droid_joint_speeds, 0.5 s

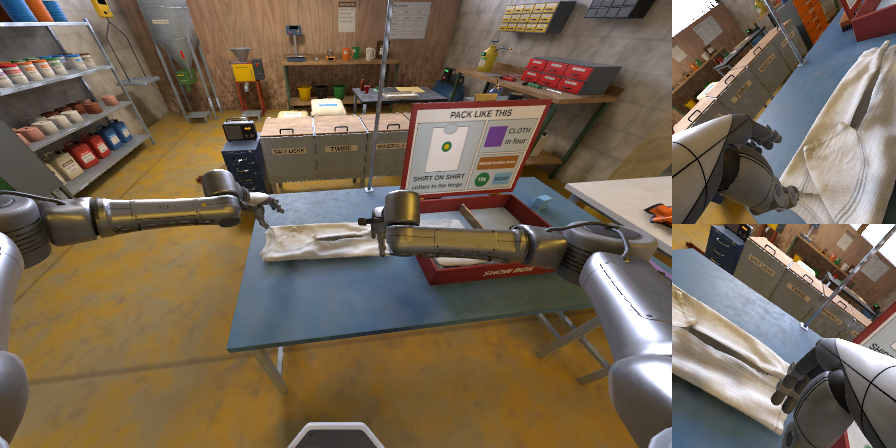R joints 61 50 -74 118 33 -78 85, 642 -133 133, 1 0 -100, 100 0 1, 58, tips 8 -14 131, 25 61 135, 6 60 135, -11 61 132. L joints 69 62 -85 101 56 -39 46, 722 237 125, 0 0 -100, -91 42 0, 70, tips 17 -41 135, 26 -125 129, 6 -128 133, -13 -126 127. Torso joints 703. Base. Head 0 42. Camera 139 -1 648, 74 0 -67, 0 -100 0

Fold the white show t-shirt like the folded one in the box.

[0.00, 0.00, 0.00, 0.00, 0.00, 0.00, 0.00, 0.44, 0.000, 0.000, 0.000, 0.000, 0.000, 0.000, 0.000, 0.000, 0.000, 0.000, 0.000, 0.000, 0.00, 0.00, 0.00, 0.00, 0.00, 0.00, 0.00, 0.33, 0.000, 0.000, 0.000, 0.000, 0.000, 0.000, 0.000, 0.000, 0.000, 0.000, 0.000, 0.000, 0.000, -0.022, 0.274, -0.367, 0.00, 0.00]
